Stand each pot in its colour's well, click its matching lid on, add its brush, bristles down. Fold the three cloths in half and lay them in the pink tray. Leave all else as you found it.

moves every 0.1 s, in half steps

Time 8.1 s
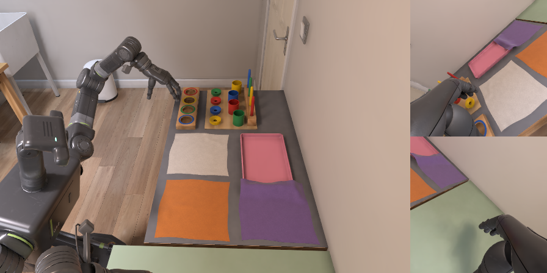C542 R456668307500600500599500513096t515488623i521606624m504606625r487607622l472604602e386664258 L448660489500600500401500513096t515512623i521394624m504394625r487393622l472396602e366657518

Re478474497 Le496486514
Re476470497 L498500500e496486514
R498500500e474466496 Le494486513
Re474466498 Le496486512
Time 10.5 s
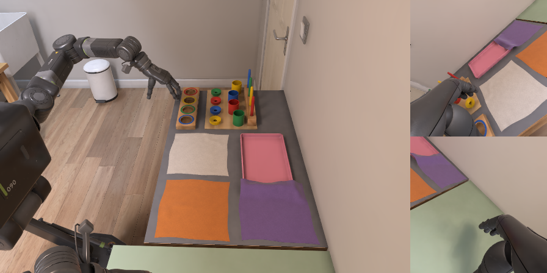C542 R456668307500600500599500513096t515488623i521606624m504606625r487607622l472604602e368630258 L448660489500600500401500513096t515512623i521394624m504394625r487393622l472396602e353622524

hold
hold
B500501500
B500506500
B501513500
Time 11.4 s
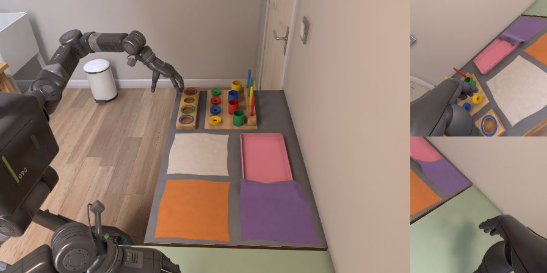C542 R459668321500600500599500513096t515488623i521606624m504606625r487607622l472604602e370630270 L450660503500600500401500513096t515512623i521394624m504394625r487393622l472396602e355622537

B503549500
B504554499
B504558499
B504560500
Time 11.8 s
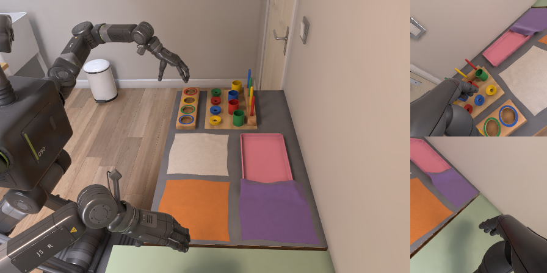C542 R463668344500600500599500512096t515488623i521606624m504606625r487607622l472604602e374630292 L455660526500600500401500513096t515512623i521394624m504394625r487393622l472396602e360622559

B504564500
B504566500
B504567499
B504566500
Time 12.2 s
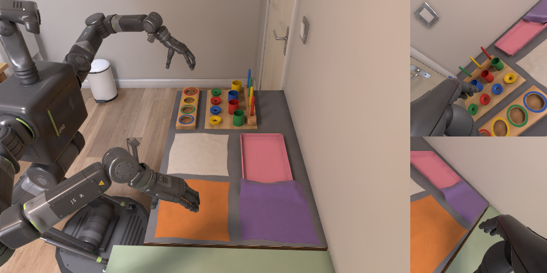C542 R469668372500600500599500512096t515488623i521606624m504606625r487607622l472604602e380630320 L461660554500600499401500513096t515512623i521394624m504394625r487393622l472396602e366622586

B504565500
B504563500
B504559499
B504555499
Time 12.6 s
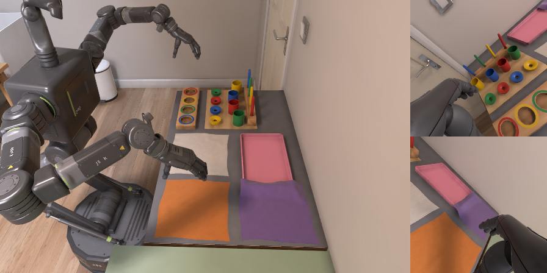C542 R474668395500600500599500512096t515488623i521606624m504606625r487607622l472604602e385630346 L466660578500600499401500513096t515512623i521394624m504394625r487393622l472396602e371622613

B503551500
B503545500
B502538500
B502532500
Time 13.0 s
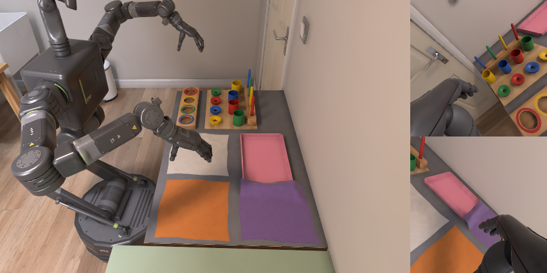C542 R478668416500600500599500512096t515488623i521606624m504606625r487607622l472604602e389630366 L470660598500600499401500513096t515512623i521394624m504394625r487393622l472396602e375622632

B502525500
B501517500
B500509500
hold
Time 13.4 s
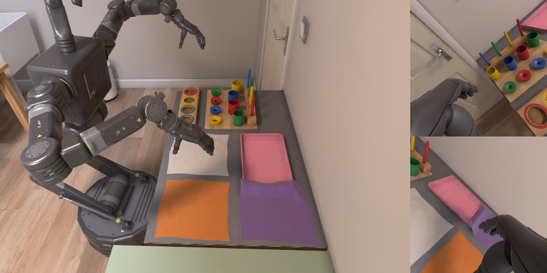C542 R479668422500600500599500512096t515488623i521606624m504606625r487607622l472604602e390630373 L471660605500600499401500513096t515512623i521394624m504394625r487393622l472396602e377623640

hold
hold
hold
hold
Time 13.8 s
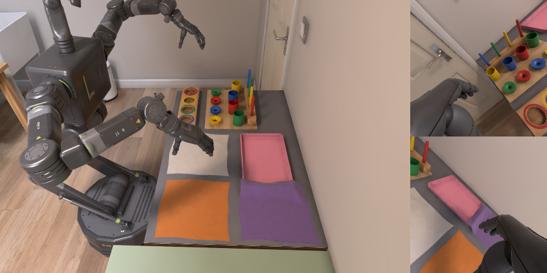C542 R479668422500600500599500512096t515488623i521606624m504606625r487607622l472604602e391630373 L471660604500600500401500513096t515512623i521394624m504394625r487393622l472396602e377622640

R500498500
Li501500500r500508501l500501501
Li502500500m501500500r500538496l502520507
Lm502500500r502563471l505552498
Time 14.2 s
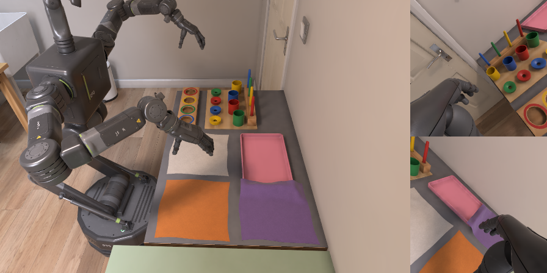C542 R479668422500600500599500512096t515488623i521606624m504606625r487607622l472604602e391630373 L471660604500600500401500513096t515512623i523395624m505394625r487420621l473409608e377622640

Li502500500r502552451l507562471
Lr502525452l505540452
Lr501504474l502512464
Ll500499483
